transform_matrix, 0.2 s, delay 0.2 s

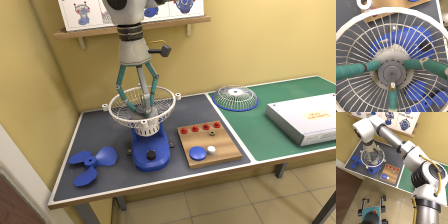R 621 -141 144, 0 1 -100, -26 96 1, 43, tips 0 -27 199, 25 13 199, -24 16 199. Base. Camera 182 63 454, 69 -45 -57, -59 -80 -8
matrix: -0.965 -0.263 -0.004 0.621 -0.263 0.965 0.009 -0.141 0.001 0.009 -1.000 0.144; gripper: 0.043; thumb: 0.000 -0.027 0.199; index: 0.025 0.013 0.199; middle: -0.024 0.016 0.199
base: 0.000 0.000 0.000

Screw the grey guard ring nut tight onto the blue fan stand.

matrix: -0.937 0.349 -0.003 0.620 0.349 0.937 0.007 -0.141 0.005 0.005 -1.000 0.144; gripper: 0.028; thumb: 0.000 -0.013 0.195; index: 0.001 0.011 0.192; middle: -0.008 -0.005 0.192
